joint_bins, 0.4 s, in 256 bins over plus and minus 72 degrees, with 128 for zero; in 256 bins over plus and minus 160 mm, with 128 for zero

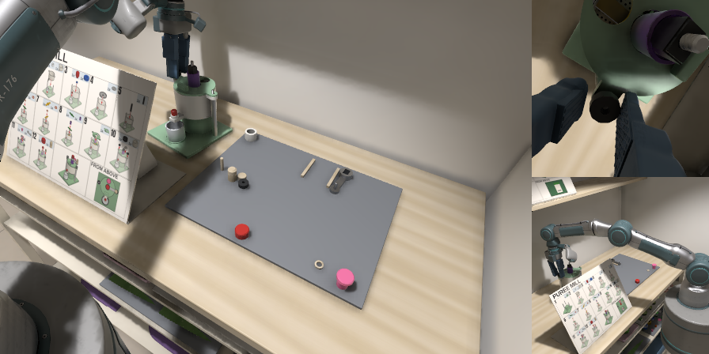R joints -25 64 37 2 88 -78, 678 315 160, -17 -3 -99, -96 -22 17, 30. Torso joints 234. Base. Camera 113 -322 546, 64 36 -68, 54 -84 6

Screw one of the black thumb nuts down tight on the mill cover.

125 124 135 114 121 47 86 128 128 128 128
